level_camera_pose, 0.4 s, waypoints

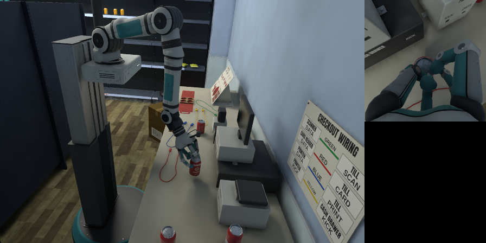R 100 655 849, 53 77 -35, -84 52 -13, 38, tips 0 25 108, 25 -8 108, 20 25 149, 16 -18 79, -32 -12 149. Base. Camera 760, 2 46 89, 100 -5 0
R525664462553577465416552487038t500500500i500500500m500500500r500500500l500500500 B500500500

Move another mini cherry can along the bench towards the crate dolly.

R513663446552579467415553492023t500507482m491491496r496501514l511506496
